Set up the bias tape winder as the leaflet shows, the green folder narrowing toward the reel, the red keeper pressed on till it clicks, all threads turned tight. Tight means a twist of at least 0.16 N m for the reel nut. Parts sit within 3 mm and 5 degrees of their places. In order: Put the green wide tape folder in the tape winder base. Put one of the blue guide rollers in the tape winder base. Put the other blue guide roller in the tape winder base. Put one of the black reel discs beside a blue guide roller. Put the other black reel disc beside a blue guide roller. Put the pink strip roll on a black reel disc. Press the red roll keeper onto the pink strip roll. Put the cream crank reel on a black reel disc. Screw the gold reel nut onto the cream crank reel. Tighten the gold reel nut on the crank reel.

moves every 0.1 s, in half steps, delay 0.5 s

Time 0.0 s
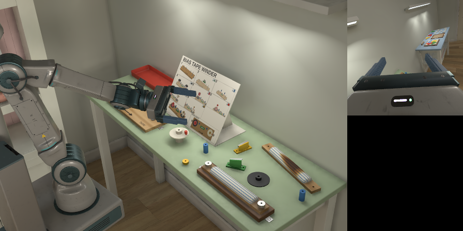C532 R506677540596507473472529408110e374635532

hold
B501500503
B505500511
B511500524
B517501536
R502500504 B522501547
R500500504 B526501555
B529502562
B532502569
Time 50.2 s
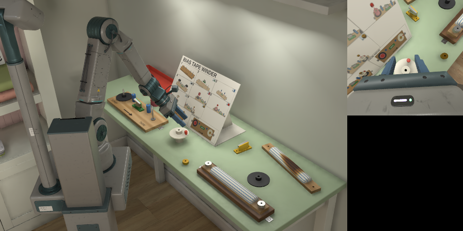C532 R503764649562577488481500402052e432643630

R579514423500524500500
R577514423500526500500
R577514423500526500500
R575514423500526500500
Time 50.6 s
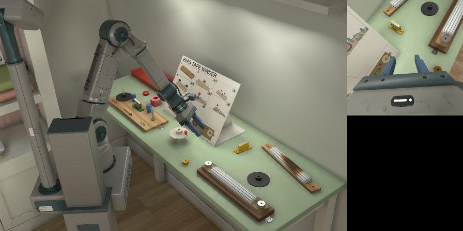C532 R521768633558578476462500408052e443648631

R575516421502524500500
R573516419500524500500
R571516419500526500500
R569516420500526500500
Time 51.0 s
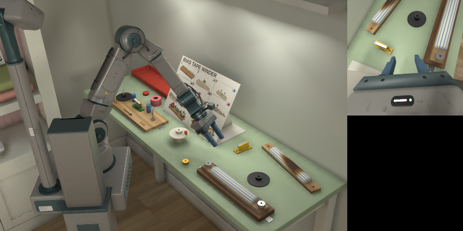C532 R538771616552578466445500417052e457655628

R563514424500524500500
R550512438500520500500
R533508459500512498500
R513504482500506498500
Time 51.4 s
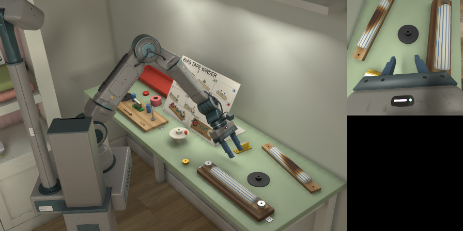C532 R554775598544579456430500429052e472663620

R504500496
hold
hold
hold
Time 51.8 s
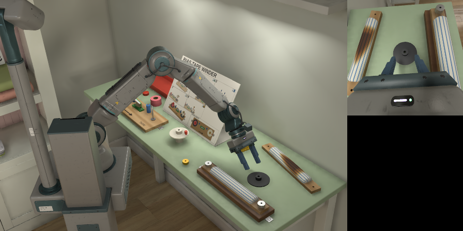C532 R567778584535579450419499441052e482671612

R508514490500498500497
R515530481
R511540484500500500495
R506538492500500500487
R502524500
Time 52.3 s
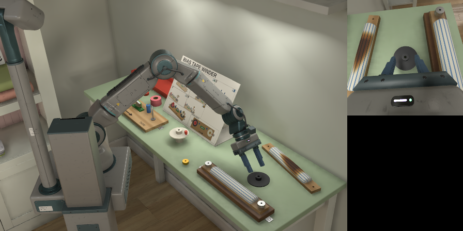C532 R568778582535579449418500443052e482672612

R500512500
hold
hold
R498498500500500500477
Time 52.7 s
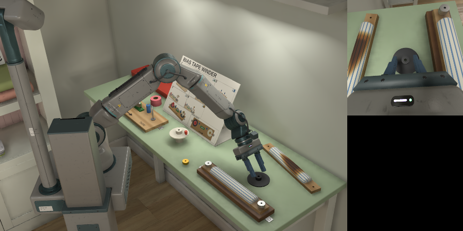C532 R570785579535579450418500442036e486678612

hold
R500500500
hold
hold
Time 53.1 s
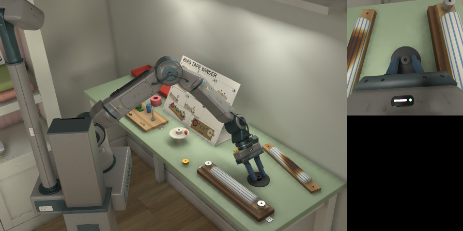C532 R570787579536579450418500442036e487679612

hold
R494474506500498500500
R484448515500494500500
R465436535500484500500
R448440554500476500500e440430512
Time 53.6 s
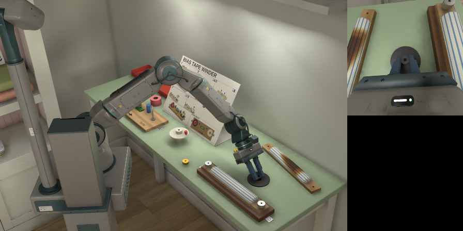C532 R570787579536579450418500442023e487679612

R440448566500472500500
R436456570500472500500
R434464572500470500500
R431468574500468502500
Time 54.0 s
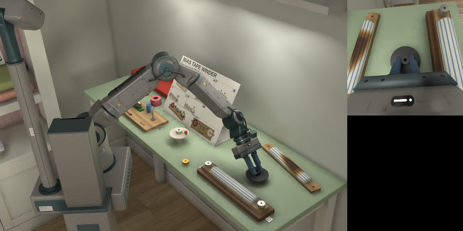C532 R566778583539579452422500437023e481670613

R430470572500468502500
R430474572500470500500
R431478576500468500500
R429480577500468500500
